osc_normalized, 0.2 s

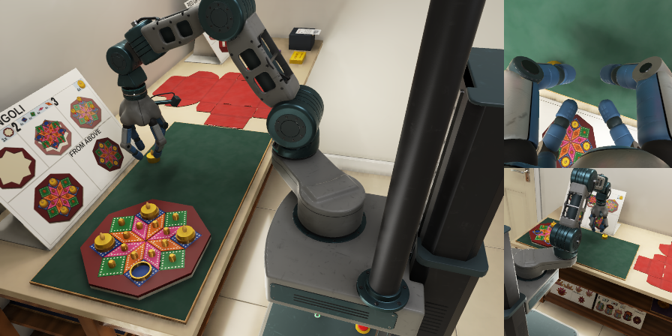R 578 -122 86, -1 0 -100, 33 94 0, 46, tips 0 -33 157, 32 0 157, 0 33 157, -33 0 158. Base. Camera 7 636 665, 27 -76 -59, -95 -31 -4

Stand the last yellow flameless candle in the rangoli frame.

[0.097, -0.178, -0.028, 0.000, 0.000, 0.000, 0.42, 0.000, 0.000, 0.000, 0.000, 0.000, 0.000, 0.000, 0.000, 0.000, 0.000, 0.000, 0.000, 0.000, 0.000, 0.000]
